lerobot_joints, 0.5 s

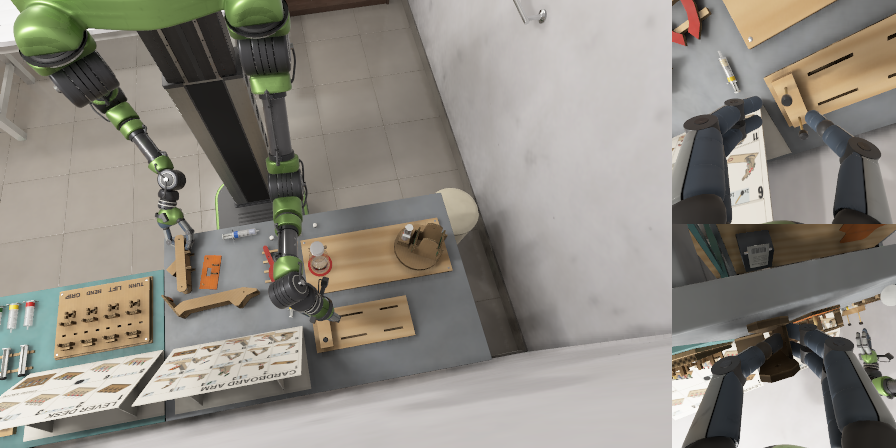R joints -29 -46 115 -73 -49 0, 343 -191 826, 86 30 -40, -23 95 21, 0, tips 0 -8 144, 12 6 146, -12 7 146. L joints -4 31 80 -35 -91 -123, 674 238 943, 0 0 -100, 50 87 0, 47, tips 0 33 146, 12 -32 147, -12 -32 146. Torso joints 637. Base. Camera 852 271 2096, -36 5 -93, 17 98 -1
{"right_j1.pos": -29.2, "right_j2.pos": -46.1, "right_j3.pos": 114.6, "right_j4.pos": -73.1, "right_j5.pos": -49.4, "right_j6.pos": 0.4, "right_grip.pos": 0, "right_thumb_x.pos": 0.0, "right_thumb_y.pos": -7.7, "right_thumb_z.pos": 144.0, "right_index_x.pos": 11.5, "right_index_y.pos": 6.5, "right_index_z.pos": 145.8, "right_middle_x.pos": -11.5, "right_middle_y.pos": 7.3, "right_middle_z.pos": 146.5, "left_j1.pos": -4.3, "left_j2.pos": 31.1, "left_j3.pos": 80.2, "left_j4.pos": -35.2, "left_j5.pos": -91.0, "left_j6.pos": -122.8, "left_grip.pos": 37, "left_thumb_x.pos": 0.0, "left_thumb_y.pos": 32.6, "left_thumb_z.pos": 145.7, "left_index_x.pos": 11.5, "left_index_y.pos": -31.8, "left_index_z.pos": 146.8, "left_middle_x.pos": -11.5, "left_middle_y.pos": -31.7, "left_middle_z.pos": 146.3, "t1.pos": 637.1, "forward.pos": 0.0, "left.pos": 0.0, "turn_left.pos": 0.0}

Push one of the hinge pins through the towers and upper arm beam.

{"right_j1.pos": -29.4, "right_j2.pos": -48.1, "right_j3.pos": 120.3, "right_j4.pos": -70.1, "right_j5.pos": -50.7, "right_j6.pos": -4.1, "right_grip.pos": 0, "right_thumb_x.pos": 0.0, "right_thumb_y.pos": 19.6, "right_thumb_z.pos": 127.3, "right_index_x.pos": 11.5, "right_index_y.pos": -14.6, "right_index_z.pos": 133.8, "right_middle_x.pos": -11.5, "right_middle_y.pos": -17.6, "right_middle_z.pos": 132.6, "left_j1.pos": -3.4, "left_j2.pos": 30.8, "left_j3.pos": 80.6, "left_j4.pos": -34.9, "left_j5.pos": -90.6, "left_j6.pos": -123.5, "left_grip.pos": 14, "left_thumb_x.pos": 0.0, "left_thumb_y.pos": 13.2, "left_thumb_z.pos": 141.6, "left_index_x.pos": 11.5, "left_index_y.pos": -15.4, "left_index_z.pos": 143.8, "left_middle_x.pos": -11.5, "left_middle_y.pos": -15.6, "left_middle_z.pos": 144.1, "t1.pos": 637.1, "forward.pos": 0.0, "left.pos": 0.0, "turn_left.pos": 0.0}
